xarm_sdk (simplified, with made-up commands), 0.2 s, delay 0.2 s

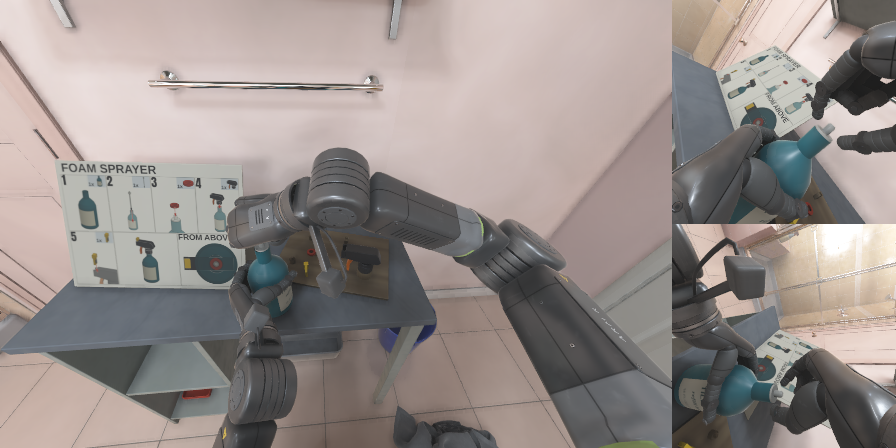R 488 71 201, 62 11 -78, -11 99 6, 16, tips 15 25 124, 15 69 126, 7 44 69, -10 41 61, -21 40 56. L 501 69 103, 89 -42 -18, -43 -90 -1, 71, tips 16 2 125, 22 -83 125, 5 -84 126, -12 -87 122, -27 -88 109. Base. Head -9 29. Camera 172 -14 485, 77 -13 -63, -15 -99 3
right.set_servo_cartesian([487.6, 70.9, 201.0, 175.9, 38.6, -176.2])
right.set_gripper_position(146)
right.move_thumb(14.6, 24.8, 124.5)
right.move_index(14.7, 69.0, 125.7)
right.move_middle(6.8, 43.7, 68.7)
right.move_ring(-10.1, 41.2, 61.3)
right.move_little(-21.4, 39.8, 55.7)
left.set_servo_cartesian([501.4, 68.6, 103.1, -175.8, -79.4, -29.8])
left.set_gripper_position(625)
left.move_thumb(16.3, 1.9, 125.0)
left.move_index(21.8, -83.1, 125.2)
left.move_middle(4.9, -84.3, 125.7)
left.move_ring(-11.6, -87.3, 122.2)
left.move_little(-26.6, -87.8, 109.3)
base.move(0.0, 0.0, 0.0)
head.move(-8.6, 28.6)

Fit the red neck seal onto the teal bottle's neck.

right.set_servo_cartesian([488.3, 70.5, 204.6, 175.8, 38.6, -176.2])
right.set_gripper_position(154)
right.move_thumb(14.7, 25.0, 124.5)
right.move_index(14.6, 69.3, 125.7)
right.move_middle(6.2, 43.7, 71.7)
right.move_ring(-10.1, 41.1, 64.3)
right.move_little(-21.5, 39.8, 58.4)
left.set_servo_cartesian([502.0, 69.1, 98.9, -176.9, -78.9, -28.9])
left.set_gripper_position(494)
left.move_thumb(13.0, -33.0, 125.0)
left.move_index(20.2, -60.6, 121.3)
left.move_middle(5.0, -73.2, 123.7)
left.move_ring(-11.6, -83.2, 122.2)
left.move_little(-26.5, -83.4, 110.3)
base.move(-0.1, 0.1, 0.0)
head.move(-8.7, 28.6)
